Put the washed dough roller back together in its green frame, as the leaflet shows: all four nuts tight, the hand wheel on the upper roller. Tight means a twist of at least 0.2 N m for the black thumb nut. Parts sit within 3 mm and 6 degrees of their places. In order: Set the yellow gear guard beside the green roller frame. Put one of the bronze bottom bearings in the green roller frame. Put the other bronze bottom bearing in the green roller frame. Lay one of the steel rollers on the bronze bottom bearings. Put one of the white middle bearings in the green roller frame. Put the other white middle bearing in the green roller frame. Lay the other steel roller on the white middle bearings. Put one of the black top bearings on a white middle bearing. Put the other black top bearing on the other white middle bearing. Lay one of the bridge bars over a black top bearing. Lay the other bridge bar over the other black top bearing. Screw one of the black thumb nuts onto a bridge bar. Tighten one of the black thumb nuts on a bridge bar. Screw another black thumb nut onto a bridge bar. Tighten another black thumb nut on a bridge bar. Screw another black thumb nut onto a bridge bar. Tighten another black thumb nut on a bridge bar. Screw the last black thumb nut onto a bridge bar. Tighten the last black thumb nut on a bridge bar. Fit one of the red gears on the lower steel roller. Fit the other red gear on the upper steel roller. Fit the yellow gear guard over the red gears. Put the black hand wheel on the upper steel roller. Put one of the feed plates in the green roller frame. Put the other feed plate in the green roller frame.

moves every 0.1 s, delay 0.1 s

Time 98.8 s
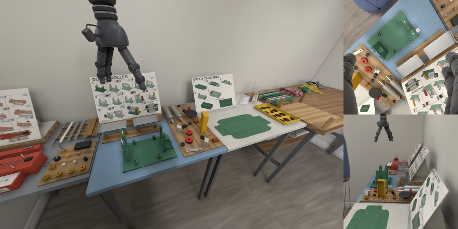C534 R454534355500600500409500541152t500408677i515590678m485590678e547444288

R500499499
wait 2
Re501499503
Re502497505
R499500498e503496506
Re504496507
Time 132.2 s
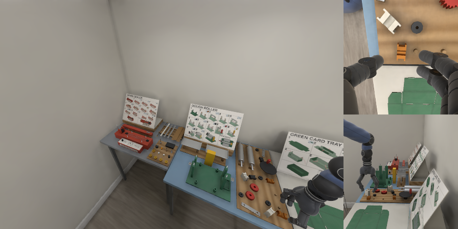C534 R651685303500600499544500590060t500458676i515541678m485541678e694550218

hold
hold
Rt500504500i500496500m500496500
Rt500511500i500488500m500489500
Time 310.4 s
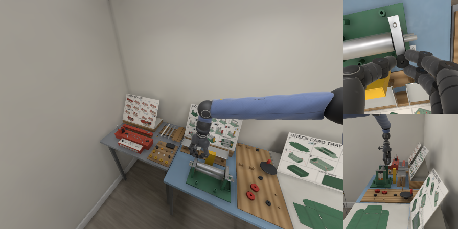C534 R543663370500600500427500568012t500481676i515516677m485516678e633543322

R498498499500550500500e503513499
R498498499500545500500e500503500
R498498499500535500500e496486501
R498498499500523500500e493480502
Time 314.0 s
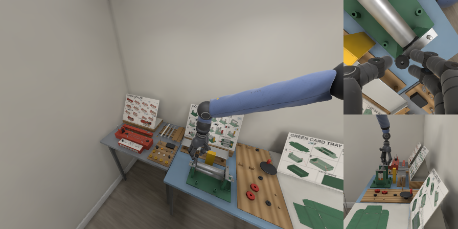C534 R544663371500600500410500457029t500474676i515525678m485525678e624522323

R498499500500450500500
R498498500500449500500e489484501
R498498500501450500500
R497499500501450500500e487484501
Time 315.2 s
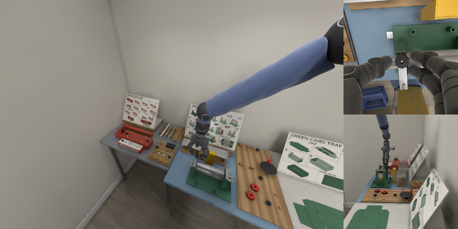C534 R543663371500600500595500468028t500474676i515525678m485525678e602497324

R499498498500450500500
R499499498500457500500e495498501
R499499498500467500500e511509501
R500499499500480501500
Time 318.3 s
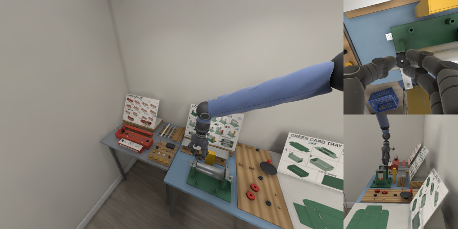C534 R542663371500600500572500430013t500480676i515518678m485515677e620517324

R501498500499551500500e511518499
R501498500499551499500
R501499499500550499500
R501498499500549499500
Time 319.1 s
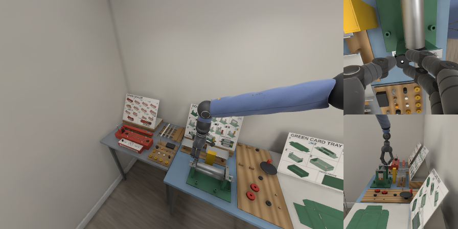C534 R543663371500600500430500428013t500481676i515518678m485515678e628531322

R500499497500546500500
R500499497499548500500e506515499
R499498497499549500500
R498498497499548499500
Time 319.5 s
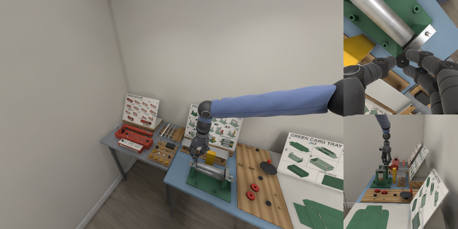C534 R544663371500600500402500482013t500481676i515518678m485515678e631535322

R498498497499547499500e504515500
R498499497500547500500
R497498497500549500500e504514499
R497498498500549500500
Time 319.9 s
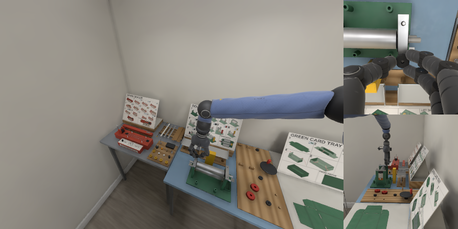C534 R544663370500600500414500551013t500481676i515518678m485515678e633542321

R497498498499548500500
R497498498499548500500e504514499
R497498499500545500500e501507500
R497498499500538500500e497491501
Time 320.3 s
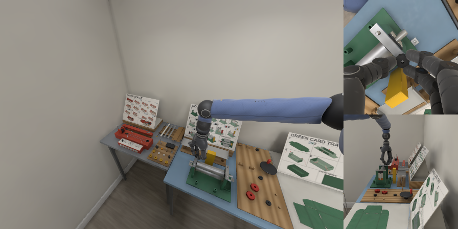C534 R543663370500600500478500598013t500481676i515518678m485515678e634548321

R497498499500528500500e493479502
R497498499500515500500
R498498500
hold
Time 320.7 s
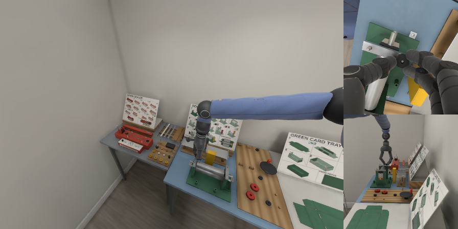C534 R543663370500600500512500599013t500481676i515518678m485515678e633542322

hold
Rt500508497i500493498m500494498
Rt500502499i500498499m500499499
Rt500499500i500501500m500501500
Rt500498500i500502500m500502500
Rt500497500i500504500m500503500
R499499499t500495500i500505500m500507500
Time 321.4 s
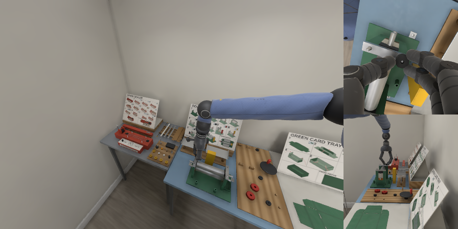C534 R543663370500600500512500599017t500478676i515520678m485517678e633542322

Rm500508500
Rm500507500
Rm500503500
hold
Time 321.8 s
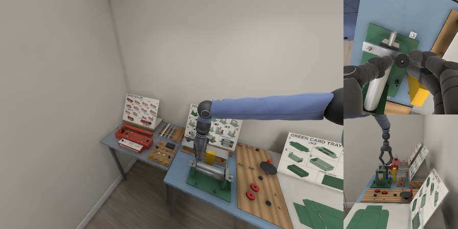C534 R543663370500600500512500599027t500474676i515524678m485524678e633542322

hold
hold
R498499499500497499500
R498499500500486499500
R499499500500474500500e499493500
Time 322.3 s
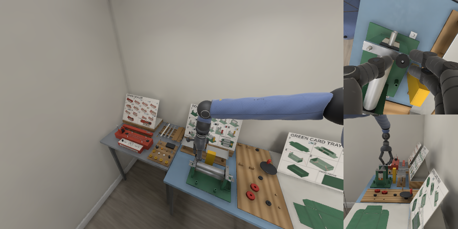C534 R543663370500600500503500600028t500474676i515524678m485525678e632542322

R500499500500462500500
R500498499500455500500e497487500
R499498499500453500500
R499499500500452500500e496486500
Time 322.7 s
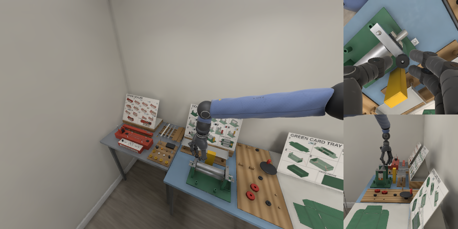C534 R543663370500600500451500587028t500474676i515524678m485525678e631538322

R500499501500452500500
R500499500500452500500e495485500
R499498500500452500500
R499498500500452500500e493485501
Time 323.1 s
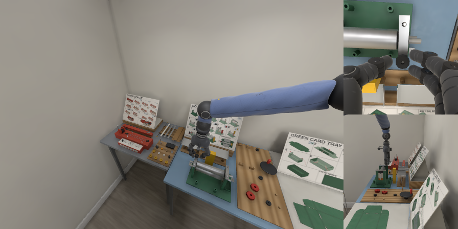C534 R544663370500600500406500533028t500474676i515524678m485525678e629531323

R498499501500451500500
R499499501501452500500e492486501
R499499500500452501500
R499498500500451500500e492484500
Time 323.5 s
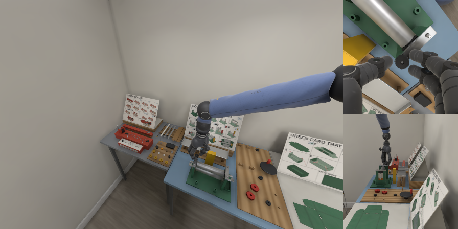C534 R544663371500600500408500462028t500474676i515524678m485525678e625524323

R498499500500450500500
R497498500501449500500e488483501
R497499500501450500500
R498499500500449500500e487483501
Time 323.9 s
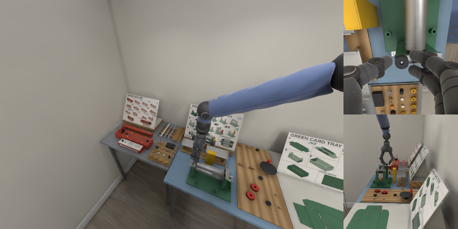C534 R543663371500600500467500405028t500474676i515524678m485525678e619515323

R498499499500450500500
R498498499500450500500e486483501
R498498499500449500500
R497498500500449501500e484483500
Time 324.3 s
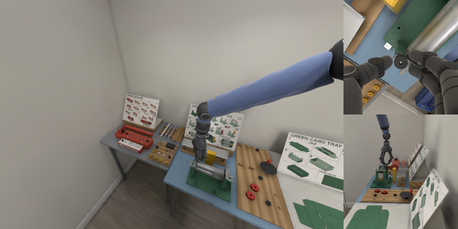C534 R543663371501600500541500409028t500474676i515524678m485525678e612507324

R498499499500450501500
R498499498501450500500
R498499498501450500500e482485501
R499498499500450500500
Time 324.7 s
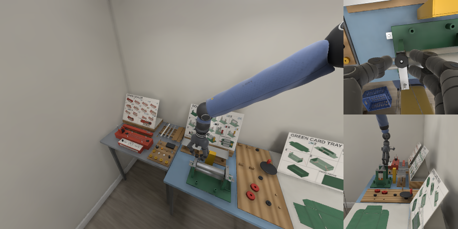C534 R543663371501600500589500454028t500474676i515524678m485525678e607501324

R499498498500450500500e481485500
R499499498500450501500
R499499498500450501500e480486500
R500498499500454500500e487491500
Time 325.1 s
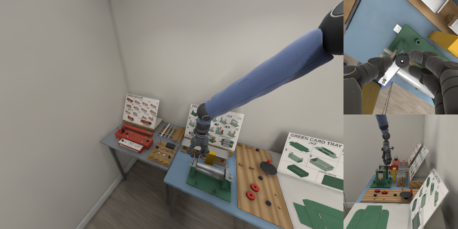C534 R543663370500600500596500527028t500474676i515524678m485525678e598494323

R499498499500463500500e505505501
R499499499500475500500e516512501
R500500499500488500500
R499500499
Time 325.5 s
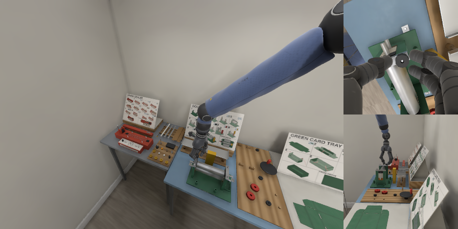C534 R543663370500600500572500569028t500474676i515524678m485525678e598493323

hold
hold
hold
Rt500503500i500496500m500497500e507507501
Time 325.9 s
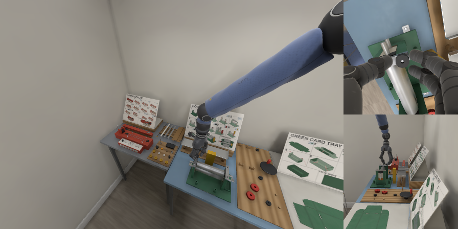C534 R543663370500600500572500569028t500474676i515524678m485525678e598493323

R499500500t500504500i500495500m500496500e511512502
Rt500504500i500495500m500496500
R499500499500502500500t500504500i500495500m500496500
R497499499500511500500t500499500i500495500m500496500e519518501
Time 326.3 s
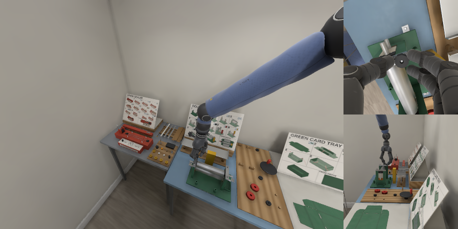C534 R543663370500600500573500568019t500478676i515519678m485521678e601496323

R497499500500523500500t500499500i500499500m500496500e534532501
R499500500500536500500m500496500
R499500500500546499500t500508497i500492497m500495498
R498499500500550499500t500516494i500487495m500490496
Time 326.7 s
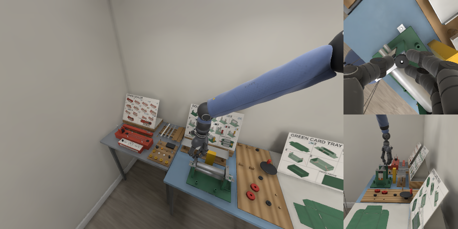C534 R542663370500600500597500525016t500479676i515518678m485517678e612506324

R498498501500549499500t500522491i500482493m500486494
R499498500500550499500t500520492
R499498499499550500500i500483493m500486494
R499498497499550500500i500486494m500485494e513519500
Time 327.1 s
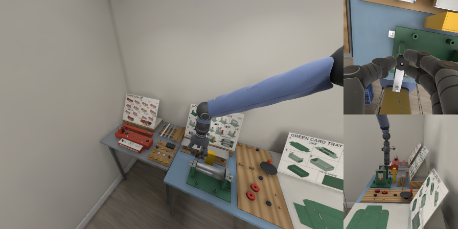C534 R543663371500600501588500453011t500481675i515512677m485518677e619515323

R498498496499551500500i500489495
R498498498499550500500t500520491m500482493
R498498498499550500500e511519500
R498498498499550500500
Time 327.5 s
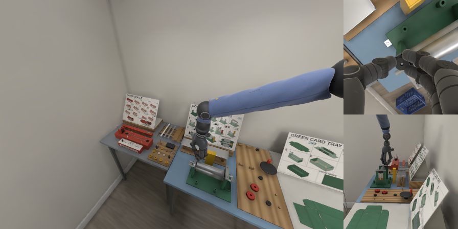C534 R543663371500600500541500409011t500481676i515511677m485517677e623521323

R498498498500550500500
R498498499500550500500e509518499
R498498499500548500500
R498498499500545500500e502507500
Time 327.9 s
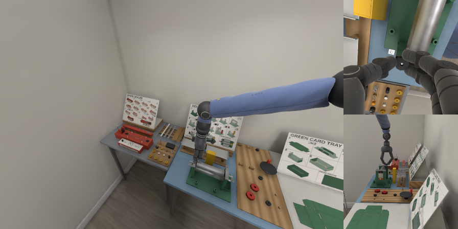C534 R544663371500600500460500409011t500481676i515511677m485518677e628530323

R498498500500544500500
R498498500500546500500e503510500
R498498500500549500500
R498498500500550500500
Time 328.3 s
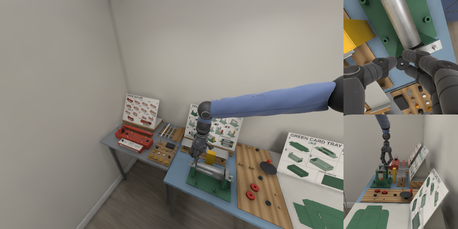C534 R544663370500600500411500455011t500482675i515512677m485518677e630534323

R498498500500549500500e506517499
R499498500500548500500
R499498501500547500500
R499498501499548500500e504513499
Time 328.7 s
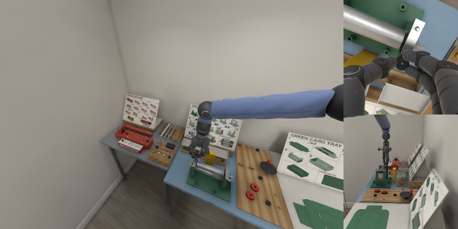C534 R544663370500600500403500525010t500482675i515512677m485518678e633541322

R499498501500548499500
R499498501500547499500e501504500
R500498501500544500500e495485501
R500498501500540500500i500491496m500479491e495485501
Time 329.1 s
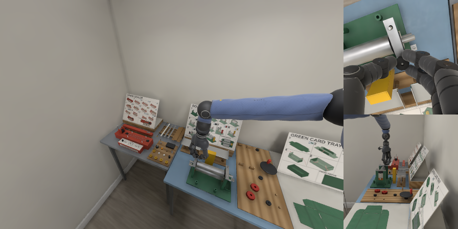C534 R543663370500600500441500581011t500482675i515510676m485520678e632541322

R501498501500535499500i500494497
R501498501500529499500t500519492i500495498m500475490
R502498501500523500500e502503499
R502498501500517500500e498493500
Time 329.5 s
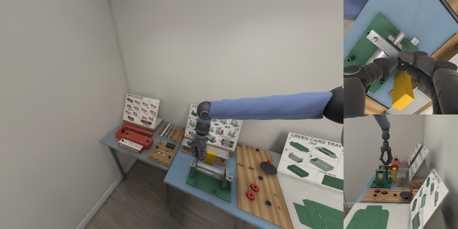C534 R543663369500600500477500597008t500483675i515507676m485521678e633541322

R502498501500509499500
Ri500498499m500474489
R503498501500501500500
hold
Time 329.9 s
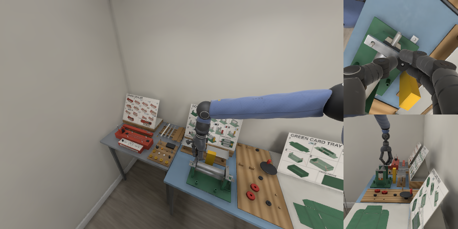C534 R543663370500600500488500599008t500483675i515506676m485521678e632539323

Rt500512495i500500499m500482493
Rt500503499i500500499m500496499
Rt500499500i500501500m500501500
Rt500498500i500503500m500502500
Rt500497500i500504500m500503500
Rt500494500i500509500m500504499
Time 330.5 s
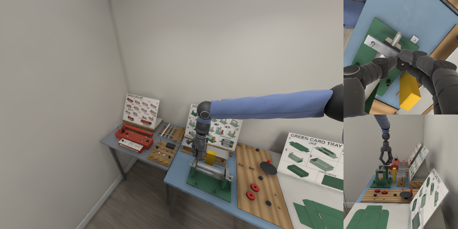C534 R543663370500600500489500599011t500481675i515507676m485524679e632539323

Rt500489501i500518502m500506499
Rt500488502i500523503m500503500
Rt500489501i500525503m500499500
Rt500499501i500518502m500498500
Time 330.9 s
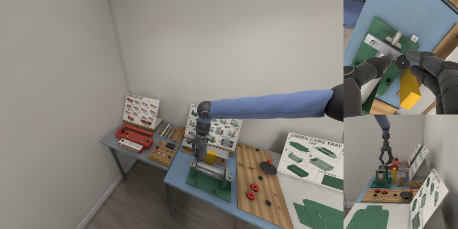C534 R543663370500600500489500599033t500470676i515524677m485529678e632539323

Rt500503500i500502501
Ri500495500
R497494499i500493500
R498483499
